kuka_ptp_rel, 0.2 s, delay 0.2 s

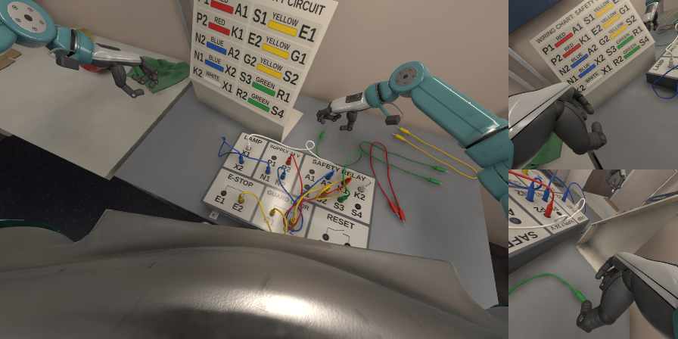R joints 68 40 -67 72 99 -63 -55, 553 -201 890, -2 1 -100, 26 97 0, 32, tips 16 15 108, 15 79 109, 6 44 74. L joints 114 75 -116 94 115 -48 -19, 500 376 1008, -8 -15 -98, -86 50 0, 10, tips 18 -29 106, 18 -65 107, 7 -43 74. Torso joints 320. Base. Camera 125 9 1354, 44 6 -90, 14 -99 0

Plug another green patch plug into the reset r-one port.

R: PTP_REL {A1 -0.11, A2 -1.20, A3 -0.25, A4 -2.01, A5 -0.78, A6 1.25, A7 0.89}
R: GRIP(32.5)
L: PTP_REL {A1 -0.04, A2 -0.04, A3 0.00, A4 -0.08, A5 0.07, A6 0.01, A7 -0.08}
L: GRIP(9.7)
